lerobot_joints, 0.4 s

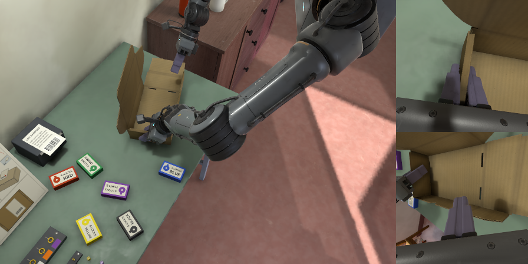R joints 61 41 -104 106 -26 -21 -53, 418 -50 930, 24 51 -83, 18 -86 -48, 0. L joints 56 39 -116 88 -3 -37 -63, 485 189 818, 54 -13 -83, -1 -99 15, 12. Torso joints 582. Base. Camera 320 847 1830, -2 -58 -82, -99 -12 11
{"right_j1.pos": 61.1, "right_j2.pos": 41.4, "right_j3.pos": -103.6, "right_j4.pos": 105.8, "right_j5.pos": -26.0, "right_j6.pos": -21.3, "right_j7.pos": -53.3, "right_grip.pos": 0, "left_j1.pos": 56.4, "left_j2.pos": 39.0, "left_j3.pos": -116.4, "left_j4.pos": 88.1, "left_j5.pos": -3.4, "left_j6.pos": -36.8, "left_j7.pos": -62.6, "left_grip.pos": 13, "t1.pos": 582.1, "forward.pos": 0.0, "left.pos": 0.0, "turn_left.pos": 0.0}

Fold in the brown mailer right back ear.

{"right_j1.pos": 59.6, "right_j2.pos": 44.1, "right_j3.pos": -99.1, "right_j4.pos": 101.8, "right_j5.pos": -27.5, "right_j6.pos": -16.6, "right_j7.pos": -41.1, "right_grip.pos": 0, "left_j1.pos": 56.1, "left_j2.pos": 39.3, "left_j3.pos": -116.1, "left_j4.pos": 88.4, "left_j5.pos": -3.4, "left_j6.pos": -37.7, "left_j7.pos": -61.9, "left_grip.pos": 0, "t1.pos": 582.1, "forward.pos": 0.1, "left.pos": 0.0, "turn_left.pos": 0.0}
